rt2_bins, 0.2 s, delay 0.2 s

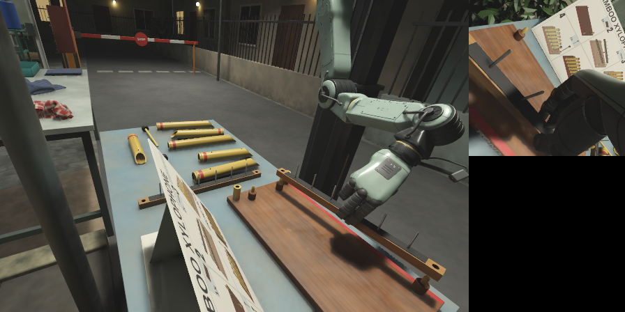R 212 529 103, 10 -30 -95, 91 42 -4, 19, tips 20 36 149, 30 74 150, 8 73 150, -14 51 68. Base. Camera 618 862 463, -24 -85 -48, -97 23 9

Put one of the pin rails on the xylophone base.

0 128 128 124 128 128 128 246 128 128 128 128 128 128 128 128 128 128 128 128 128 128 128
